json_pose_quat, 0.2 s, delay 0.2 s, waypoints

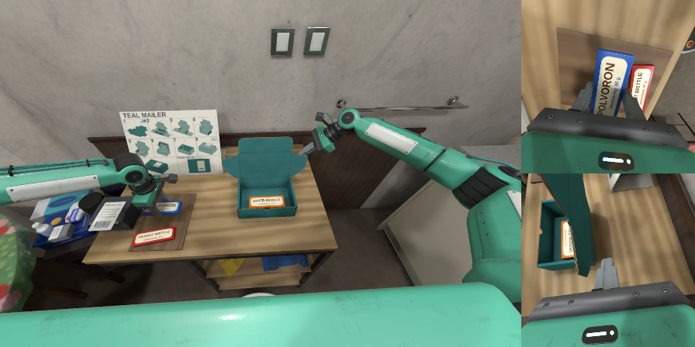R 665 -205 170, 7 67 -74, 100 0 9, 0. L 489 343 87, 1 0 -100, -100 2 -1, 51. Base. Camera 133 -3 648, 67 -4 -74, -5 -100 0
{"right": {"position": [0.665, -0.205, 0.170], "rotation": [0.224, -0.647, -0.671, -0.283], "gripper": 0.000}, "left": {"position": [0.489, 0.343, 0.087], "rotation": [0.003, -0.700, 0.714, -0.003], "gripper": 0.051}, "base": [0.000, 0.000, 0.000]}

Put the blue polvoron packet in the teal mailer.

{"right": {"position": [0.666, -0.206, 0.169], "rotation": [0.228, -0.648, -0.670, -0.280]}, "left": {"position": [0.510, 0.291, 0.109], "rotation": [-0.001, -0.699, 0.715, 0.002], "gripper": 0.041}}
